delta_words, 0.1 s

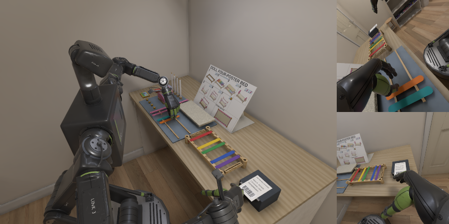R 133 658 447, -32 66 68, 94 18 28, 96, tips 15 -12 123, 21 106 124, 4 106 125, -13 107 122, -28 104 102. L -36 781 1076, 1 100 -1, -47 1 88, 20, tips 15 -29 125, 24 -64 126, 6 -64 125, -10 -40 66, -21 -39 59. Base. Camera 839, -4 57 82, 100 7 0

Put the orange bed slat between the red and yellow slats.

R right 0 L left 14 down 11 away 18 tipaway 0 close 1t500500500i500500500m500500500r500500499l500500500 B500500500
